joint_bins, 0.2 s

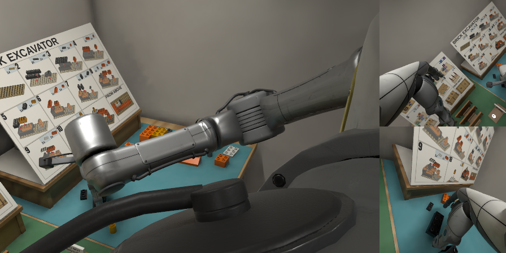R joints 49 21 -65 92 17 -103 106, 658 -66 49, 1 0 -100, 79 -62 0, 56, tips 11 1 134, 16 100 135, 7 47 80, -11 44 71. L joints 58 49 -32 129 53 -110 67, 607 186 370, 0 0 -100, -100 0 0, 104, tips 9 10 133, 25 -112 135, 6 -113 135, -11 -113 131. Torso joints 732. Base. Camera 87 282 581, 55 -67 -50, -77 -63 0

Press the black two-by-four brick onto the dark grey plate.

128 128 128 128 128 129 128 139 128 128 128 128 128 128 128 128 128 128 128 128 128 128 128 128 128 128 128 255 128 128 128 128 128 128 128 128 128 128 128 128 128 128 128 128
